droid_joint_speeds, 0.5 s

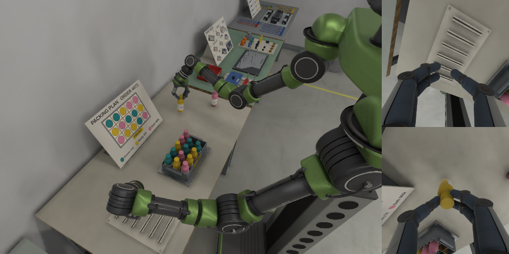R joints 33 34 71 36 -87 116, 629 -501 150, 0 0 -100, -83 -56 0, 15, tips 0 -15 145, 12 17 147, -12 16 146. L joints 10 31 79 43 -109 98, 640 242 171, 0 0 -100, 6 -100 0, 19, tips 0 19 145, 12 -17 147, -12 -18 147. Torso joints 694. Base. Camera 411 588 1018, 9 -70 -71, -98 -17 4

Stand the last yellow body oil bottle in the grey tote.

[-0.19, -0.44, 0.88, -0.07, -0.26, 0.40, 1.00, 0.000, 0.000, 0.000, 0.000, 0.000, 0.000, 0.000, 0.000, 0.000, 0.00, 0.00, -0.01, 0.00, 0.00, 0.00, 0.85, 0.000, 0.000, 0.000, 0.000, 0.000, 0.000, 0.000, 0.000, 0.000, 0.000, 0.000, 0.000, 0.000]
